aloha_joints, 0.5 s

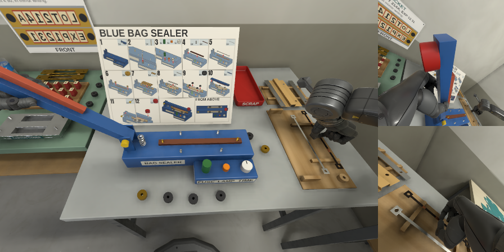R joints 128 66 -131 113 -116 99 -50, 444 -457 18, -1 -7 -100, 6 -100 7, 0, tips 18 39 106, 19 53 108, 7 43 69, -10 41 62, -22 40 56. L joints 100 97 -85 117 163 -36 11, 432 269 243, -3 -98 -17, -100 3 0, 16, tips 15 -25 124, 15 -66 126, 6 -45 62, -10 -43 55, -22 -41 51. Torso joints 172. Base. Head -4 40. Camera 166 -6 447, 64 -5 -77, -7 -100 1
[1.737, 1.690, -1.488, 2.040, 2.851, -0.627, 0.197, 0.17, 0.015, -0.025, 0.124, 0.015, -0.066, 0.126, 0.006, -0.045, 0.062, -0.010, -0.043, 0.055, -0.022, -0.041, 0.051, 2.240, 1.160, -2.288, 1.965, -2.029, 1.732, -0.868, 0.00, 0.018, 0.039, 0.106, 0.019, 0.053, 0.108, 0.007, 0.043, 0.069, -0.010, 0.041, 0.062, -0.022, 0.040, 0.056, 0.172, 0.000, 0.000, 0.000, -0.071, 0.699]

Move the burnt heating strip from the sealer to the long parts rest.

[1.739, 1.691, -1.482, 2.041, 2.847, -0.630, 0.205, 0.01, 0.017, -0.040, 0.120, 0.017, -0.051, 0.122, 0.006, -0.045, 0.062, -0.010, -0.043, 0.055, -0.021, -0.041, 0.051, 2.207, 1.163, -2.267, 1.963, -2.045, 1.728, -0.862, 0.00, 0.018, 0.041, 0.105, 0.020, 0.050, 0.106, 0.007, 0.044, 0.069, -0.010, 0.041, 0.062, -0.021, 0.040, 0.055, 0.171, 0.000, 0.000, 0.000, -0.070, 0.699]
